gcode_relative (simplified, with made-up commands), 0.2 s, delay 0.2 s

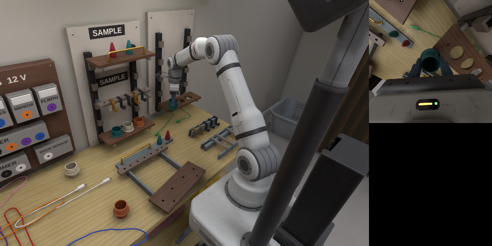R 669 -145 186, 2 1 -100, 78 -63 1, 44. Base. Camera -169 586 793, 59 -59 -55, -67 -74 8

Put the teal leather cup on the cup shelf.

G91 G1 X18.6 Y-17.6 Z-4.1 A-0.1 B0.1 C-0.4 S40.9
